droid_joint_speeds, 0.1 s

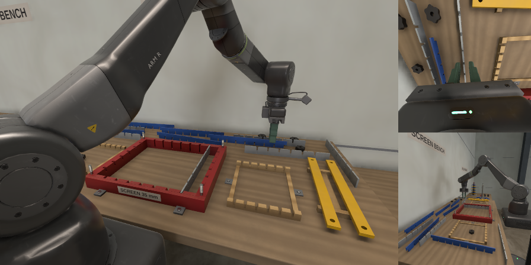R joints 24 59 56 0 66 62, 624 -328 73, 0 0 -100, -100 -5 0, 20. Torso joints 495. Base. Camera -61 -279 345, 88 30 -36, 31 -95 -2

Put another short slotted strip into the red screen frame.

[0.02, 0.08, 0.02, 0.00, -0.10, -0.02, 0.82, 0.000, 0.000, 0.000, 0.00]
